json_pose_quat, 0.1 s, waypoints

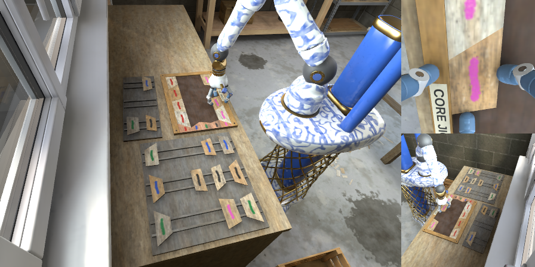R 325 -235 17, -10 7 -99, 85 -51 -12, 64, tips 0 -41 147, 35 21 147, -34 18 146. Base. Camera 702 587 781, -23 -61 -76, -96 25 10
{"arm": {"position": [0.325, -0.235, 0.017], "rotation": [0.055, -0.868, -0.492, 0.027], "gripper": 0.064, "thumb": [0.000, -0.041, 0.147], "index": [0.035, 0.021, 0.147], "middle": [-0.034, 0.018, 0.146]}, "base": [0.000, 0.000, 0.000]}

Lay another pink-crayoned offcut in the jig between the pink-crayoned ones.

{"arm": {"position": [0.324, -0.236, 0.016], "rotation": [0.056, -0.868, -0.493, 0.029], "gripper": 0.065, "index": [0.037, 0.021, 0.146], "middle": [-0.034, 0.019, 0.147]}, "base": [0.000, 0.001, 0.000]}
